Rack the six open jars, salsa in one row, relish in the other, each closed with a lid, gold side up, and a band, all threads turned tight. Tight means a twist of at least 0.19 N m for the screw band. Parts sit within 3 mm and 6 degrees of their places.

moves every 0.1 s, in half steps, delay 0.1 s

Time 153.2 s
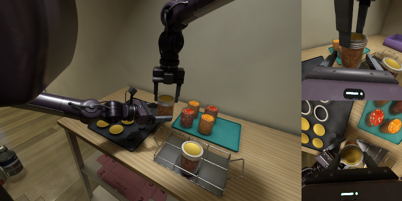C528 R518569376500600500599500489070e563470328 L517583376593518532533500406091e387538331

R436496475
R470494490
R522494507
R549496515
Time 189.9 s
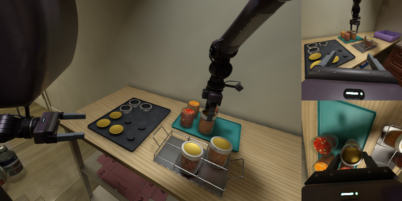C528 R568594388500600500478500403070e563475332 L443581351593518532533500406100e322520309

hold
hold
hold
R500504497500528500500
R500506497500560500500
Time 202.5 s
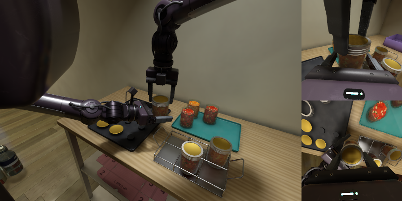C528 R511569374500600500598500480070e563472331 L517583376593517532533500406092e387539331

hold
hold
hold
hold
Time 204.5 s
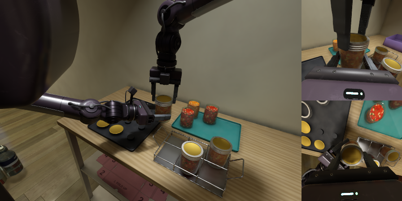C528 R514569375500600500598500480070e563469330 L517582376593518532533500406069e386539331

hold
R497496498502508501500
R497496498502514501500
R497496500502512501500
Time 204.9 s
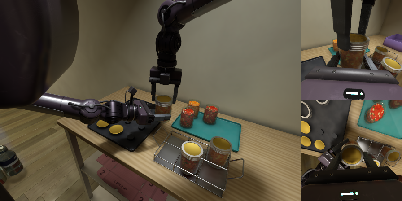C528 R514569374500600500598500479070e563469330 L517583376593518531532500405069e386539332

R498496499500508500500
hold
hold
L500498497500494500531
hold
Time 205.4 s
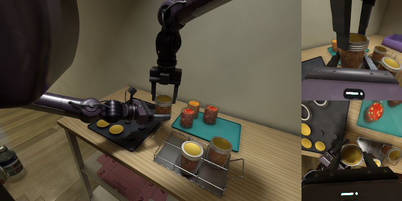C528 R514569375500600500597500476070e563469330 L517583376594518530531500405069e386538332

L498498499
hold
R497496498500504500500
hold
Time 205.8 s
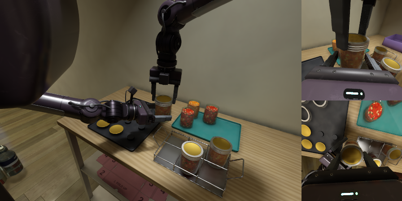C528 R514569375500600500596500474070e563469330 L517583376593518531532499405091e387539332

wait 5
L500498497
hold
L498498496
hold
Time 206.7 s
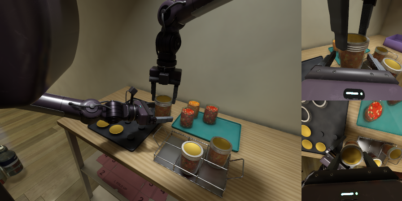C528 R514569375500600500596500473070e563469330 L518583376593518532533500406100e387539331

R501496496 L495498496
R506496492500496500500 L480498490
R513494487500490500500 L458498483
R528494476501482498500 L430496473
R546496467501476498500e499450459 L404496464e406498491
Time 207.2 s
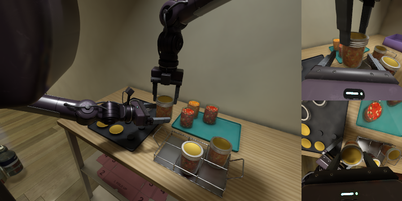C528 R515569374500600500597500477070e563467328 L513583375593518533533499406100e382540331

R563498458500470500500 L385496456e390490486
R576500450500468500500 L377496453e386484475
R584508446501468498500 L373496452e387476466
R583518448501468498500 L373496452e391466461
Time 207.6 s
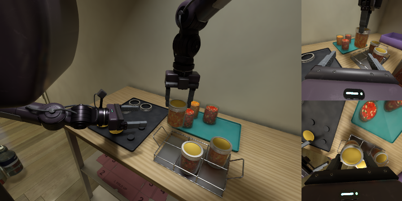C528 R529570365500600500600500498070e561453317 L489582366593518533533500406100e357538327

R570530455498472499500 L373496452e396460458
R553540465498478499500 L374498453e404454454
R534552479500486500500 L385498459
R519558485500492500500 L400496463
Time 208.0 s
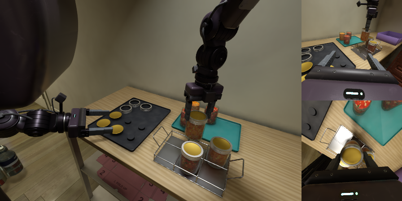C528 R544577356500600500598500519070e559447314 L461581356593518533533500406100e333529317

R507558491 L426498471
R501552496 L455498480
R498542499 L477500490
R498530499 L492500497
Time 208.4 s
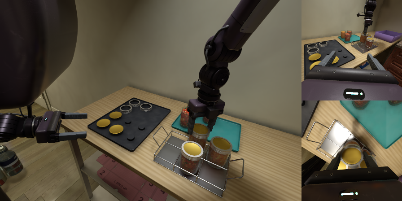C528 R547591354500600500597500523070e562455320 L444581351593518533533500406100e322521309

R498518496 L497500498
R498508496
hold
R497498498
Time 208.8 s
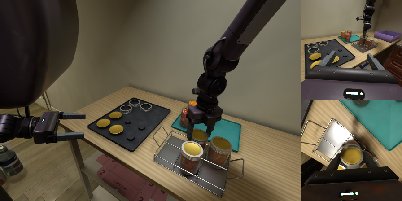C528 R547597354500600500597500523070e563460323 L443581351593518532533500406100e322520309

hold
hold
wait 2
R498500499500500500518
hold
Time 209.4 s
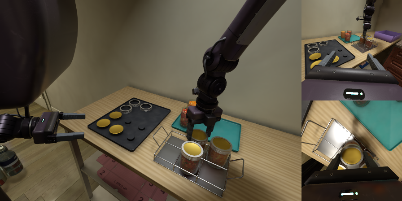C528 R547597354500600500597500522070e563460323 L443581350593518532533500406100e322520309

hold
hold
hold
hold
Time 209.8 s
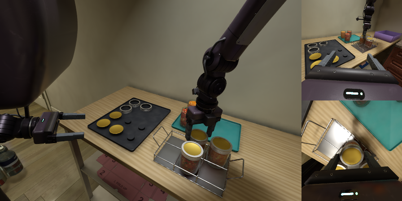C528 R547597354500600500597500522087e563460323 L443581350593518532533500406100e322520309

hold
hold
R499488494
R500472497
R494450501501498498500
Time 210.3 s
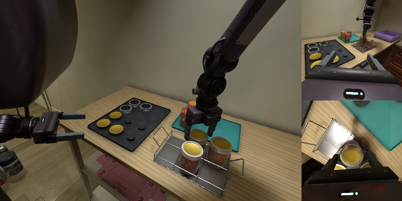C528 R547596354500600500597500522088e562459323 L443581350593518532533500406100e322520309

R487426500501492498500
R460434509500480500500
R420466524500466500500
R393498536500454500500
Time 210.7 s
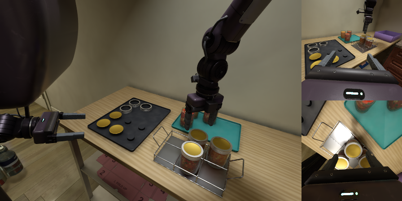C528 R543583355500600500595500530088e560450318 L443581350593518532533500406100e322520309

R385518540499448502500
R385526540500446500500
R385526538500446500500
R383526536500446500500
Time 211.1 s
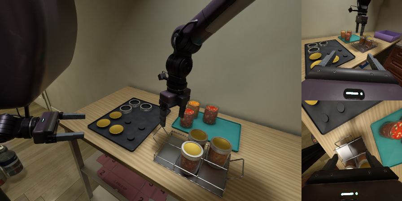C528 R519586364500600500577500564088e563467328 L443581351593518532533500406100e322520309

R383526536500446500500
R382526538500446500500e446624577
R384526539501446498500e429608579
R382526538500446500500e416590579
